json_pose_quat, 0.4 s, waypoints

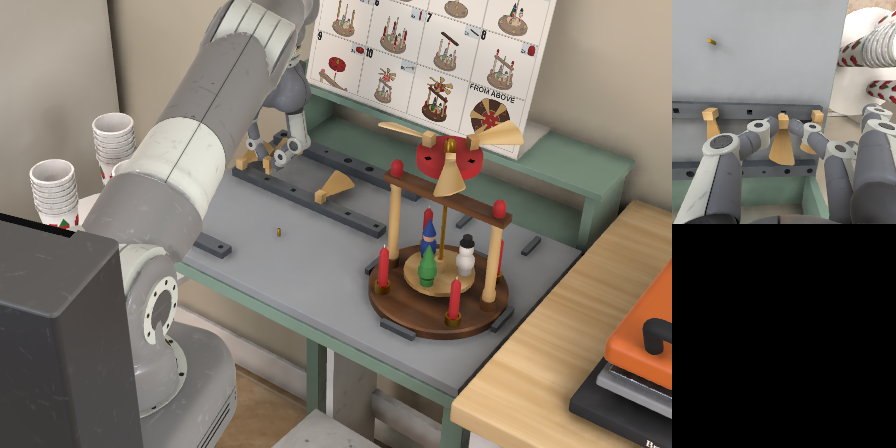R 786 142 83, -6 10 -99, 26 96 8, 9, tips 0 -18 176, 30 108 170, 0 14 178, -30 103 174. Camera -658 -502 1095, 76 28 -59, 35 -94 2
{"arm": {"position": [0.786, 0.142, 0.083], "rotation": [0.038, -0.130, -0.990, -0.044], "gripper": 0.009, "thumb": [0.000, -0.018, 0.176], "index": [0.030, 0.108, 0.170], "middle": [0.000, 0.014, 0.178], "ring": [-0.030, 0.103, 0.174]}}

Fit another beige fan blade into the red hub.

{"arm": {"position": [0.768, 0.088, 0.145], "rotation": [0.038, -0.089, -0.994, -0.043], "gripper": 0.000, "thumb": [0.000, -0.011, 0.173], "index": [0.030, 0.107, 0.171], "middle": [0.000, 0.004, 0.174], "ring": [-0.030, 0.107, 0.170]}}
